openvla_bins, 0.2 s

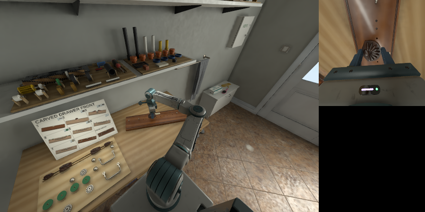R -66 78 937, -1 75 66, -23 -64 73, 53. Base. Camera 767, 0 -75 -67

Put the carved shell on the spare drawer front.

144 124 140 129 130 129 91 128 128 128
